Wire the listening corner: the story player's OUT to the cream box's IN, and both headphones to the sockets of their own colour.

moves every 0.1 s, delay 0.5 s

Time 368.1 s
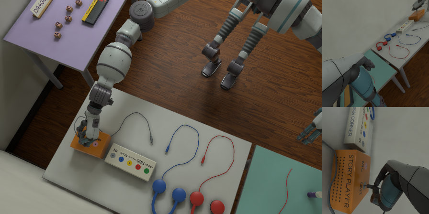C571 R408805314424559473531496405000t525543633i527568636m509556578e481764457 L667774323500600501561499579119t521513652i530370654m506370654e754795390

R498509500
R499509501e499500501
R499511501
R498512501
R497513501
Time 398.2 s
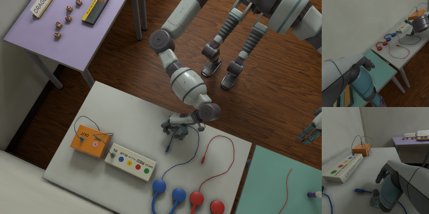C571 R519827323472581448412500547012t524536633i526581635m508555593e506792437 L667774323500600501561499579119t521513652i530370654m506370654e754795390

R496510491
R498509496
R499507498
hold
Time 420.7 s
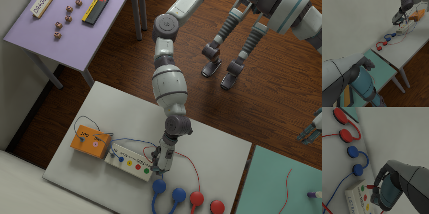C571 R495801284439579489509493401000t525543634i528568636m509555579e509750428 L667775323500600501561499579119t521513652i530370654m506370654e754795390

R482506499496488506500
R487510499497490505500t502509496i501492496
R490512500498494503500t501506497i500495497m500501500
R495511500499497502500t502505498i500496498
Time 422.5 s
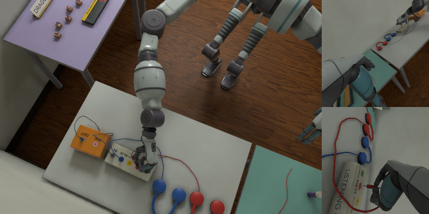C571 R478808282434559454551492414000t526543633i528568636m509556579e495758440 L667775323500600501561499579119t521513652i530370654m506370654e754795390

R500504500
R500503500
R500503500
R500504500
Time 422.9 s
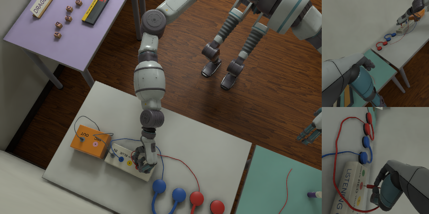C571 R477809282433559455551492414000t526543633i528568636m509556579e495757440 L667775323500600501561499579119t521513652i530370654m506370654e754795390

R500504500
hold
hold
hold
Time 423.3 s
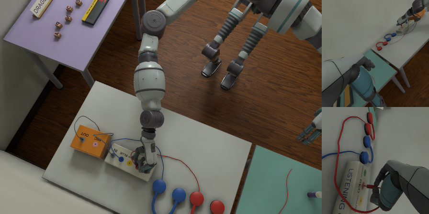C571 R477811282434559455551492414000t526543633i528568636m509556579e495759440 L667775323500600501561499579119t521513652i530370654m506370654e754795390

hold
hold
R499503500
R499505500
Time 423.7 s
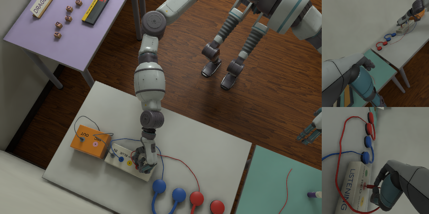C571 R477812282434559454551492414000t526543633i528568636m509556579e495760440 L667775323500600501561499579119t521513652i530370654m506370654e754795390

R499507500i501495497
R499507500t501506497
R499508500i501493496
R499509500t501507497
R499510500t502508496i502491495
R499511500t502509496
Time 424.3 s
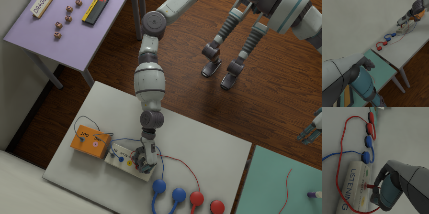C571 R477813282434559454551491414000t525543633i528568636m509556579e495760440 L667774323500600501561499579119t521513652i530370654m506370654e754795390

hold
hold
R499505500501500500500
R499503500
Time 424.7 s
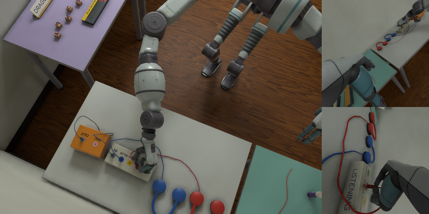C571 R477814282434559454551491415000t525543633i527568636m509556579e496761440 L667774324500600501561500579119t521513652i530370654m506370654e754795390

R499501500
R500500500
R500499500
R500498500t501507497i500493497
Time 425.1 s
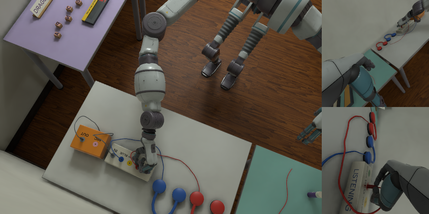C571 R477815282434559454551491415000t525543633i528568636m509556579e496762440 L667774324500600501561500579119t521513652i530370654m506370654e754795390

Rt501504498i500496498
hold
hold
hold
hold
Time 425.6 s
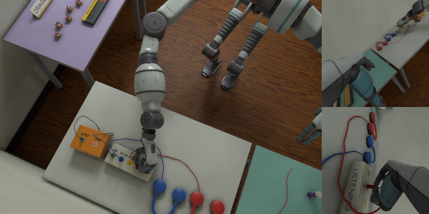C571 R477815281434560455551492414000t526543633i528568636m509556579e496761439 L667775323500600501561499579119t521513652i530370654m506370654e754795390

R500501500t500503498i500497498
R500502500t500501499i500499499
Rt500499500i500501500
hold
Rt500499500i500501500
R501500501t500498500i500502500
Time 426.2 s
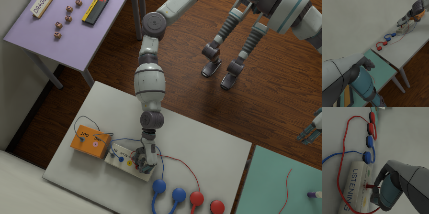C571 R477814281434559455551492414000t526543633i527568636m509556579e496761439 L667775323500600501561499579119t521513652i530370654m506370654e754795390

R503499502t500496500i499504500
R505498503t500494500i499508500m500499504
R511494506t499491501i498511499m500498509
R517489509t499490502i499512500m500498509
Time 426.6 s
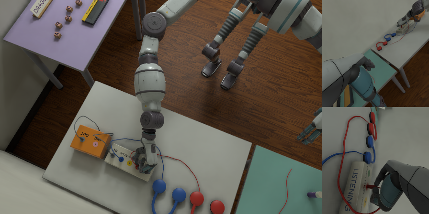C571 R477815281434559455551492414000t526543633i527569636m509556579e496761439 L667775323500600501561499579119t521513652i530370654m506370654e754795390

R523482513t499489502i499511500m500500508e488489513
R525476515t499490502i499510500m500500505
R527467516t499494499m500500504
R526461515t500498498
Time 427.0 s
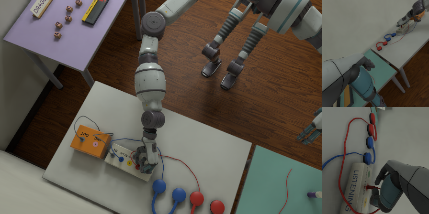C571 R478814283434559455551492414007t526538633i526575636m509555581e495761440 L667775323500600501561499579119t521513652i530370654m506370654e754795390

R525458514t500501498e493475510
R523460513e496473506
R519468510t500501500
R513479507
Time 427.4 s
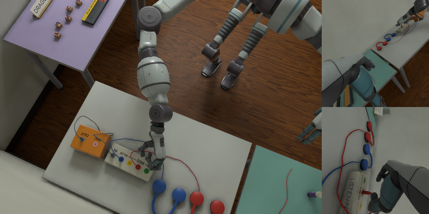C571 R488806288433559454551492415027t524524635i525589635m509554591e490758445 L667775323500600501561499579119t521513652i530370654m506370654e754795390

R506490503
hold
hold
hold
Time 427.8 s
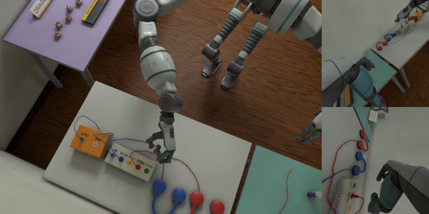C571 R498789294433559454551492415028t524525633i525591635m509554593e487749449 L667774323500600501561499579119t521513652i530370654m506370654e754795390

hold
hold
hold
hold
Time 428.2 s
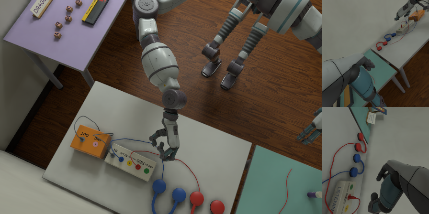C571 R501785295433559455551492414027t524525633i525591635m509554593e487745450 L667775323500600501561499579119t521513652i530370654m506370654e754795390

hold
hold
hold
hold
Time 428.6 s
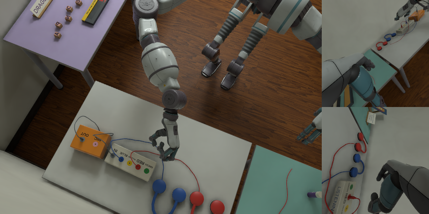C571 R501785295433559455551492414027t524525633i525591635m509554593e487745450 L667775323500600501561499579119t521513652i530370654m506370654e754795390

hold
hold
hold
hold
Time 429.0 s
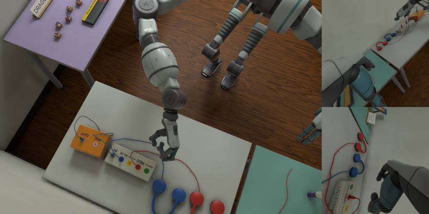C571 R501785295433559455551492414027t524525633i525591635m509554593e487745450 L667775323500600501561499579119t521513652i530370654m506370654e754795390

done
